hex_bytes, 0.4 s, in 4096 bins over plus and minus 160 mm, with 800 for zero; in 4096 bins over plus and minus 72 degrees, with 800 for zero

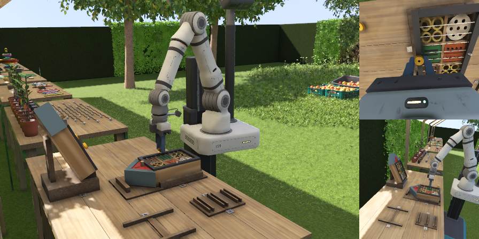R -94 483 1390, -1 100 1, 51 1 -86, 25. Base. Camera 594, -1 25 97, 100 2 0

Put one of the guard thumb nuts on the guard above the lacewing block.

7FD801823800800800FF5800800800
